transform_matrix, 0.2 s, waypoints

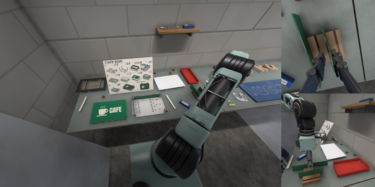R 448 -518 93, 0 1 -100, 0 -100 -1, 18. Base. Head -8 50. Camera -4 124 690, 63 -9 -77, -15 -99 0
matrix: 1.000 -0.005 -0.002 0.448 -0.005 -1.000 0.007 -0.518 -0.002 -0.007 -1.000 0.093; gripper: 0.018
base: 0.000 0.000 0.000
head: -0.148 0.880

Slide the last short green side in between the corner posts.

matrix: 1.000 -0.005 0.001 0.449 -0.005 -1.000 0.000 -0.519 0.001 0.000 -1.000 0.093
